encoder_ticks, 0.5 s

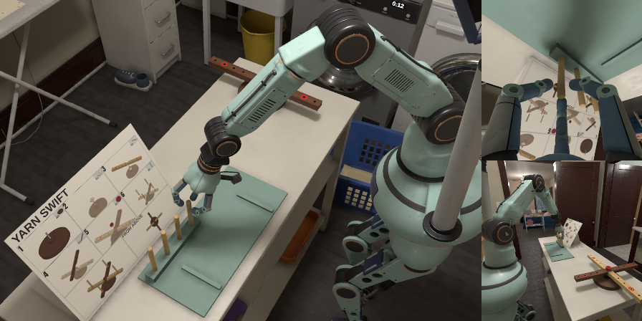R joints -29 37 96 -8 20 -53, 533 310 126, 32 19 -93, -2 98 19, 30, tips 0 -24 145, 19 11 145, -20 11 145. Torso joints 295. Base. Camera 160 992 1182, 21 -62 -76, -95 -32 0
1713,2469,3137,1955,2275,1442,30,0,-24,145,19,11,145,-20,11,145,295,0,0,2048

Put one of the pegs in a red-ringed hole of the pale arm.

1716,2532,3134,1926,2213,1469,24,0,-24,146,20,12,146,-21,12,146,295,0,0,2048
